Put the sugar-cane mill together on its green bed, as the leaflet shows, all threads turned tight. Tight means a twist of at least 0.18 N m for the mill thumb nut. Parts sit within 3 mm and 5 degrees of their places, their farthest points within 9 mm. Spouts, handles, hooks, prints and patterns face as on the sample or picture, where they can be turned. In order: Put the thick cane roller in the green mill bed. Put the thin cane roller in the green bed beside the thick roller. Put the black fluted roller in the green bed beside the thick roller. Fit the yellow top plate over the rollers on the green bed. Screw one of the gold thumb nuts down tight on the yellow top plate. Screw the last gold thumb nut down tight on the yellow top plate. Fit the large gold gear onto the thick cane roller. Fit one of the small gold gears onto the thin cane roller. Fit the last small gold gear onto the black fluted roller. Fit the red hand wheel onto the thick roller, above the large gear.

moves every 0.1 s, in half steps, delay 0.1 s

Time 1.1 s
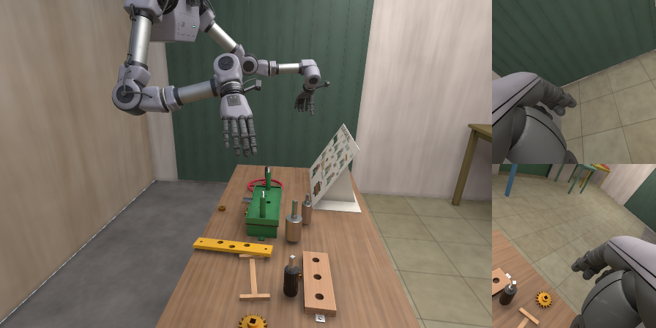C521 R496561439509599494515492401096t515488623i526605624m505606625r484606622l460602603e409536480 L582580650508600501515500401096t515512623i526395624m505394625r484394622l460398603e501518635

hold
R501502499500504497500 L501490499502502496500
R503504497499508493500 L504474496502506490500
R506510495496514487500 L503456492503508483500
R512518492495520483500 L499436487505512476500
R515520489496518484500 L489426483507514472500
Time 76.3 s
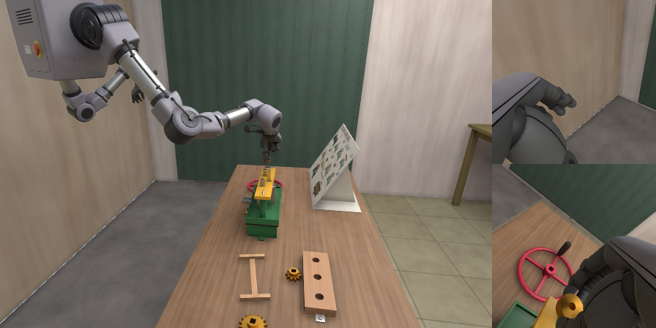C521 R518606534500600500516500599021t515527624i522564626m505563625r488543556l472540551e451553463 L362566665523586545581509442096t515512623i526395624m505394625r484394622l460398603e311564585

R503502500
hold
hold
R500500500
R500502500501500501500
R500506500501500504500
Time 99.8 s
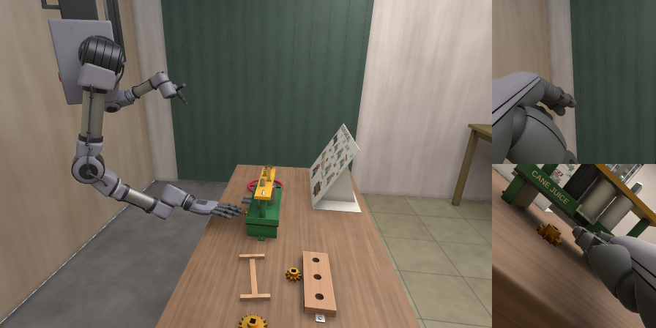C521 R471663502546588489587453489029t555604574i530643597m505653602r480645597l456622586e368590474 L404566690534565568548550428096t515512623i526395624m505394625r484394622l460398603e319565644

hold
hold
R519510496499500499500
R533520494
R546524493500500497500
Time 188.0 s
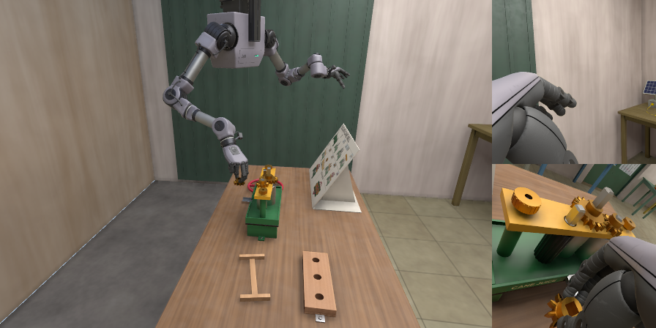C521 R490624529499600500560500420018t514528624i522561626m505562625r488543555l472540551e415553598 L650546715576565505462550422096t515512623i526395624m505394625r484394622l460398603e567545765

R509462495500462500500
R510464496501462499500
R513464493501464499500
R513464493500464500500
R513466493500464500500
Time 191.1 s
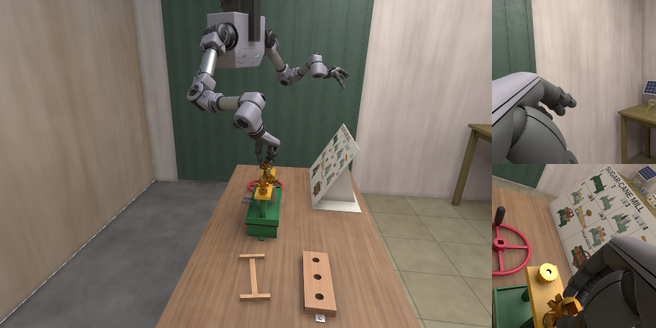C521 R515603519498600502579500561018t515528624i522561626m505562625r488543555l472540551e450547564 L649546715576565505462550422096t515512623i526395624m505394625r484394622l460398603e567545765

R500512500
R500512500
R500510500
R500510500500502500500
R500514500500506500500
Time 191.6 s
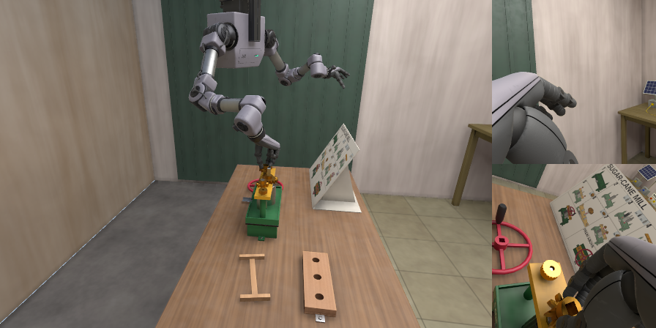C521 R515606519498600502579501561018t515528624i522561626m505562625r488543555l472540551e452548564 L649546715576565505462550422096t515512623i526395624m505394625r484394622l460398603e567545765

R500516500500508500500
R500516500500506500500
R499516501
R499516501
R500516500
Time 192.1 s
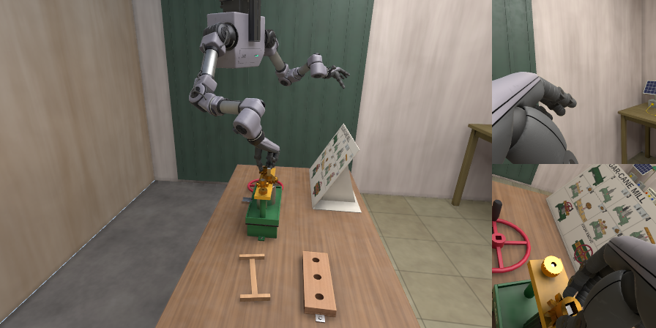C521 R515609519498600502582500558018t515528624i522561626m505562625r488543555l472540551e452549565 L649546715576565505462550422096t515512623i526395624m505394625r484394622l460398603e567545765

R501516499
R500516500
R500516500
R500516500
R499520501t504534485i498480491m500487494
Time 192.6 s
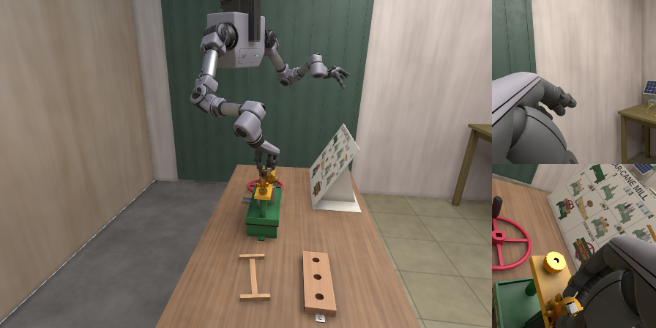C521 R515611518498600502582500558018t516528624i522561625m505562625r488543555l472540551e453550566 L649546714576565505462550422096t515512623i526395624m505394625r484394622l460398603e567545765

R499524501i499482493m500486493
R500530503
R498534504
R500500503
hold
hold
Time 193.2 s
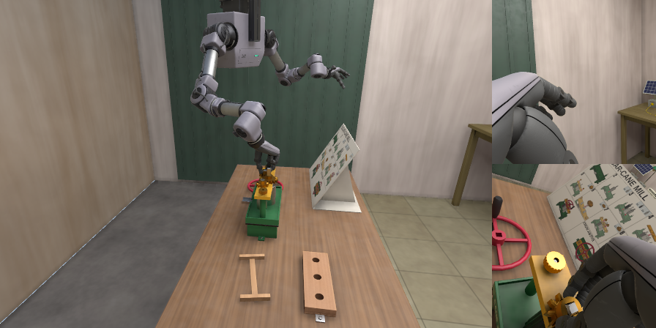C521 R515611519498600502582500558018t516528624i522561625m505562625r488543555l472540551e453550566 L649547714576565505462550422096t515512623i526395624m505394625r484394622l460398603e567545765

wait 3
R500502500t502522493i499489496m500491496
R500504500t500504499i500498499m500498499
Rt500499500i500501500m500501500
hold
Rt500500499i500501500m500501500
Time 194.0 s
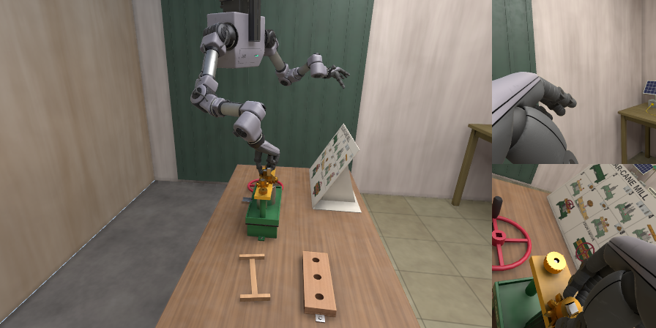C521 R515611519498600502582500558022t515525624i522562625m505563624r488543555l472540551e453550566 L649546715576565505462550422096t515512623i526395624m505394625r484394622l460398603e567545765

Ri500502500m500501500
Rt500497500i500505500m500505500
Rt500495501i501510501m500509501r500498504l500499503
R500500500i501511500m500510501r500499505l501498505
R499486501t500499500i501506500m500509501r500499505l501498506
R498468504i500501500m500504501r500499505l500499505
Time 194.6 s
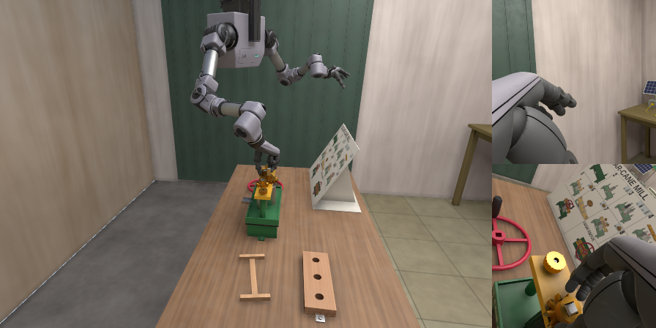C521 R515611519498600502582500558037t515521624i523573625m505572625r488542560l473538555e453550566 L650546715576565505462550422096t515512623i526395624m505394625r484394622l460398603e567545765

R502456523499496499500t500497500i500502500m500503500r500499505
R505454550499492499500m500501500r500499504l500500502
R507478578500490500500
R508506594501488499500
R508528599501488499500
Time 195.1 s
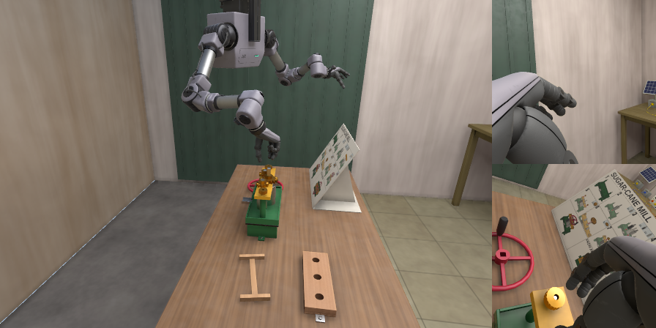C521 R516603531498600501578501562042t515518624i523575625m505576625r489540566l473538559e443549568 L649546714576565505462550422096t515512623i526395624m505394625r484394622l460398603e567545765

R508538596501488499500
R508544594501490499500
R508548591499490499500
R507552589499488499500
R508556588500488500500
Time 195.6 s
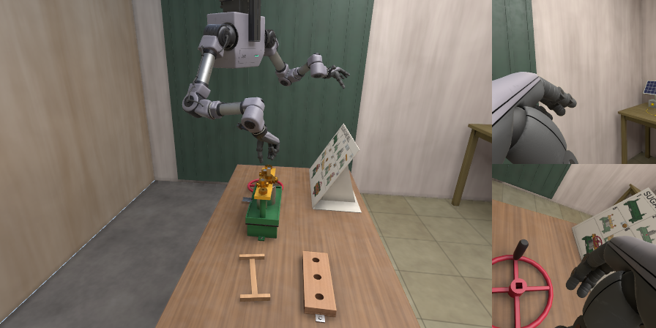C521 R519614557500600500571500570042t515518624i523575625m505576625r489540566l473538559e440560584 L649546715576565505462550422096t515512623i526395624m505394625r484394622l460398603e567545765

R509562582500488500500
R507566575499488499500
R504558554499490499500
R502548531500494500500
R501528513
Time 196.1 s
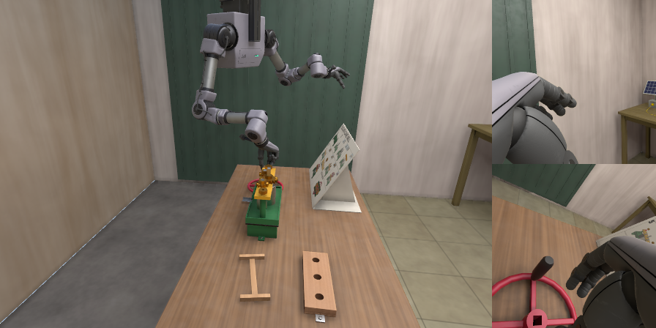C521 R520630576500600500563500577042t515518624i523575625m505576625r489540566l473538559e447569605 L649546715576565505462550422096t515512623i526395624m505394625r484394622l460398603e567545765

hold
hold
hold
R500520497
R499540499
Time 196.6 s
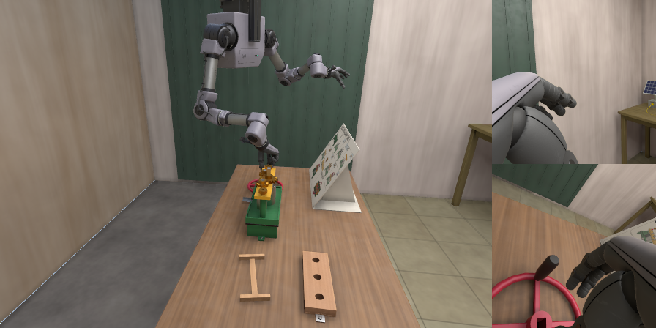C521 R521633577500600500563500578042t515518624i523575625m505576625r489540566l473538559e448570608 L649546715576565505462550422096t515512623i526395624m505394625r484394622l460398603e567545765

R500552500
R500556500500498500500
R500552500
R500542500t500502500i500499500m500499500
R500536500t500506500i500496500m500495500
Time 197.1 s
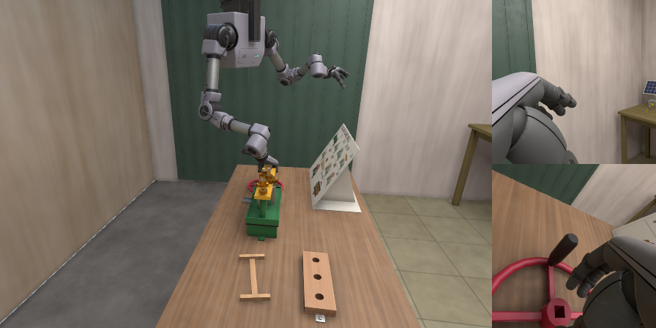C521 R520647577500600500562500578042t515518624i523575625m505576625r489540566l473538559e454571608 L650546715576565505462550422096t515512623i526395624m505394625r484394622l460398603e567545765

R500530500
R500518500t500505500i500496500m500495500
Rt500504500i500496500m500495500
Rt500499500i500496500m500495500
R500500500i500496500m500495500
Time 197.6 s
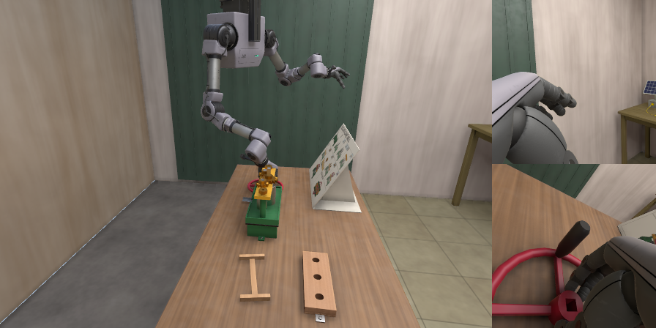C521 R520652577500600500562500578029t515524625i523570625m505568625r489540566l473538559e457571608 L649546715576565505462550422096t515512623i526395624m505394625r484394622l460398603e567545765

Ri500501500m500495500
Rt501516497i500494499m500494498r500500499l500500499
Rt503531490i499486496m500488494r500500497l500500497
Rt503536486i499483495m500485492
Rt503528490i499487496m500487494r500500497l500500498
Rt503529490i499485496m500485494r500500497l500500498
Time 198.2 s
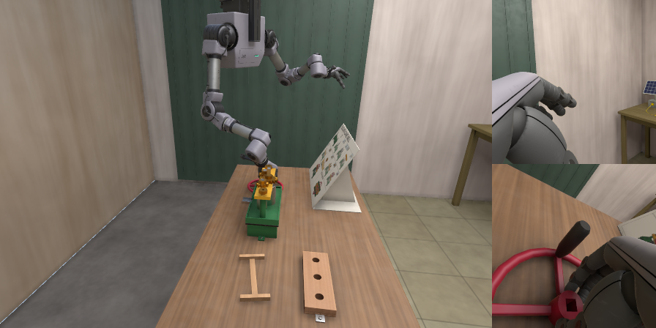C521 R520652577500600500562500578025t515526624i522567625m505565625r489540564l473538557e457571608 L649546715576565505462550422096t515512623i526395624m505394625r484394622l460398603e567545765

Rl500500498
Rr500500497l500500498
R500496500
R500482500500502500500i499485495r500501497l500501498
R501464499500504500500t503531489i499484495m500484493
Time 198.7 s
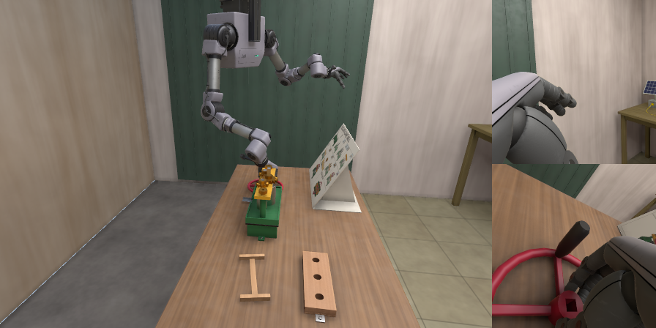C521 R520652577500600500562500578025t515526624i522567625m505565625r489540559l473538554e457571608 L649546715576565505462550422096t515512623i526395624m505394625r484394622l460398603e567545765

R503450497500516500500t504534486i499481494m500482492r500501498l500501498
R503444494500528500500t505538484i498479493m500480491r500501499
R502436496501534499500t506539482i498478492m500479490r500501499l500501499
R504432493501536499500r500501499
R506438492501536499500
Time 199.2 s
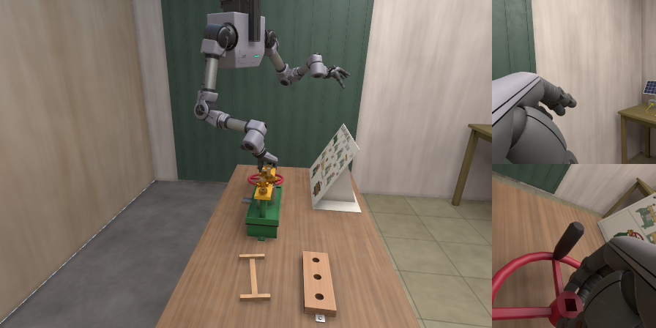C521 R520640576500600500576500565024t515527624i522567626m505565625r488542556l472539551e447570610 L649546715576565505462550422096t515512623i526395624m505394625r484394622l460398603e567545765

R505440490501538499500
R505440487500538500500
R505442485500536500500
R506440483501536499500
R503440483501538499500
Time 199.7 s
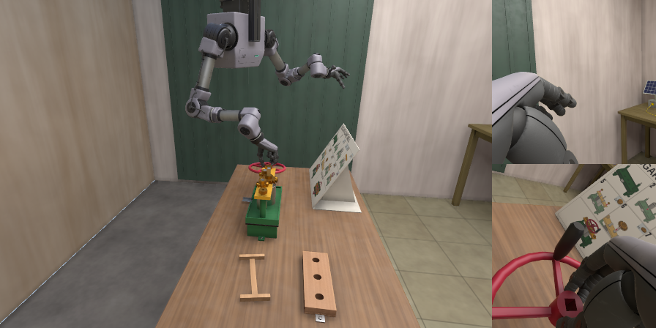C521 R522625573500600500594500535024t515527624i522567626m505565625r488543555l472540551e437568612 L649546715576565505462550422096t515512623i526395624m505394625r484394622l460398603e567545765

R503442480500538500500
R503442480500538500500
R504444477500538500500
R504444475500536500500
R504444475501536499500
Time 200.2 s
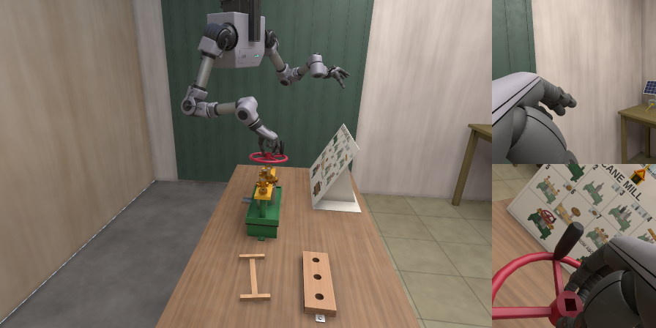C521 R522612569500600500600500504024t515527624i522567626m505565625r488543555l472540551e433566613 L649546715576565505462550422096t515512623i526395624m505394625r484394622l460398603e567545765

R504444472501538499500
R502448470500538500500
R501446469499538499500
R502448468499536499500
R500448465500538500500
